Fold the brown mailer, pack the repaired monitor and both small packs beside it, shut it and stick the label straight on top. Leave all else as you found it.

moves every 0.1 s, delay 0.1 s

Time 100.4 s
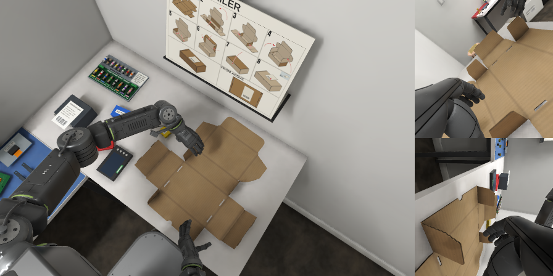C568 R493752263549564559423500564081t512487602i518582605m503581605r490579602l477581589e526705161 L484752343502600502423500563080t512514602i517420605m503419605r489418602l476418589e408688320

R499504500t500511502i500488500m500488500r500487500l500490502 L500503499t500489502i500512500m500512500r500512500l500510502
R499504500t500510501i500488500m500488500r500488500l500489502 L500503499t500492501i500512500m500512500r500512500l500510501
R500504499t500510500i500488500m500488500r500495500l500489501 L499504499t500490500i500511500m500511500r500512500l500511500
R500504499t500512500i500490500m500494500r500495500l500494500 L499504500t500487500i500505500m500505500r500505500l500506500
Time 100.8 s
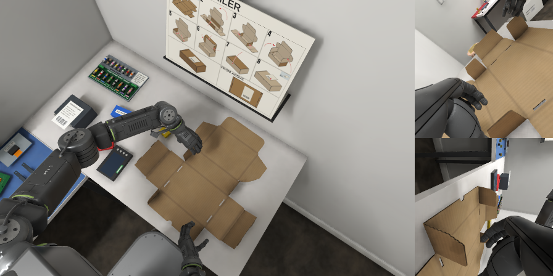C568 R493754263549564559423500564055t512499605i518568605m503566606r490563602l477570592e525706161 L484754343502600502423500563055t512502604i517434605m503434605r489433602l477431591e408689320

R500504499t500511500i500495500m500496500l500496500 L499504500t500487500i500504500m500505500r500505500l500506500
R499504499t500511500i500497500l500496500 L499504499t500487500
R499504499i500499500l500496500 L500504499t500497500i500502500m500501500
R499505499t501508499i500494499m500497499l500497500 L500504499t501488498i500508498m500504499
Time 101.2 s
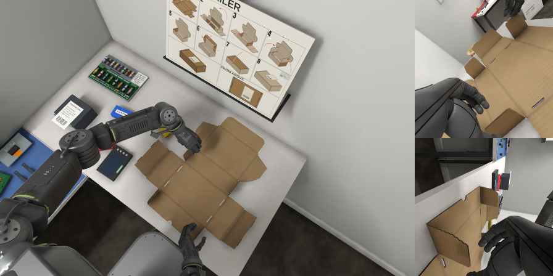C568 R493755263549564559423500564035t512513605i517561605m503560606r490560602l477564592e525706161 L484755343502600502423500563034t512487604i517440605m503440605r489439602l477438591e409689319

R500506499t500501500i500498500m500497500r500498500l500499500 L500505499t500497500i500504500m500504500r500504500l500504500
R500508499t500505500i500496500m500496500r500496500l500496500 L499507499t500496500
R500509499t500504500 L499509499t500498501
R499510499t500505500 L499510499t500497500
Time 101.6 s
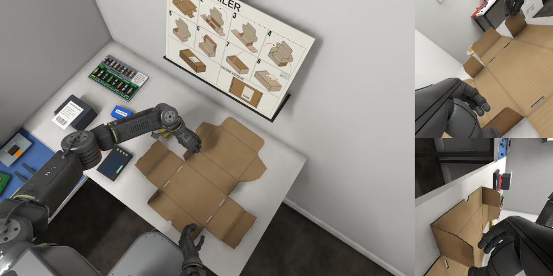C568 R493757263549564559423500564026t513518604i517557605m504557606r490557602l477560592e524707161 L484757343502600503423500563025t513482604i517444605m503444605r489443602l477441591e410690318

R499511499m500499500 L499511499t500496500
R499511500t501512497i500494498m500497498 L499511499i500502500m500501500
R499510500t500501500i500501500m500500499 L499512499t501490498i500506498m500503499
R500511499t500500501i500501500m500501500 L499512499t500501500i500501500m500499500
